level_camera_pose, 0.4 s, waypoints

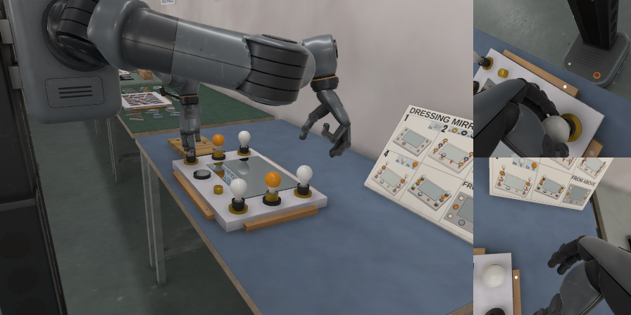R 211 292 861, -41 91 4, 87 40 -27, 68, tips 16 5 124, 27 89 125, 6 89 124, -13 40 66. L -157 405 1173, 5 91 40, -9 -40 91, 36, tips 17 -17 123, 26 -70 125, 6 -70 124, -13 -41 59. Base. Camera 507, 0 36 93, 100 -1 0
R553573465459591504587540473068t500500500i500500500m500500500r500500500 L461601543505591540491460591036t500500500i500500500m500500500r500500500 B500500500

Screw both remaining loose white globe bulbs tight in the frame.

R553573465459591504587540473067t500501500 L461601544535591523564459565020t501480496i499511498m500510497r500498497
